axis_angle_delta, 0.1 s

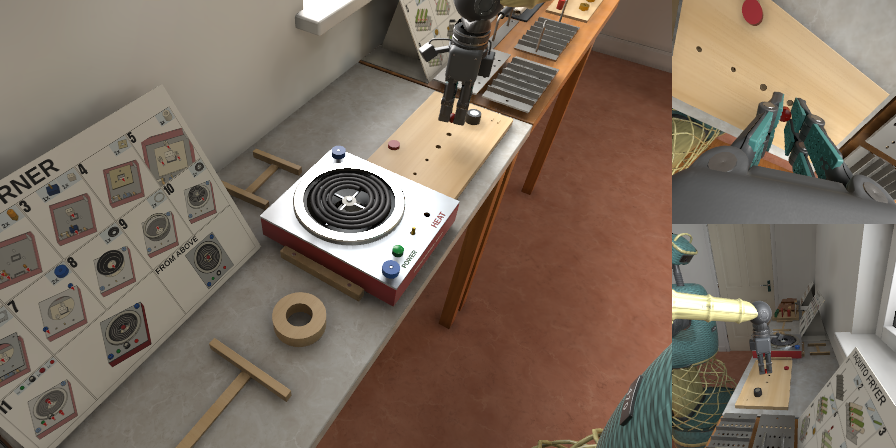R 622 -435 80, 0 1 -100, 25 -97 0, 14. Camera 355 396 664, 37 -57 -74, -83 -56 1

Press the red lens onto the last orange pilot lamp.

position: -1.0 3.8 3.3; rotation: -0.28 0.96 0.06 0.3; gripper: 0.9
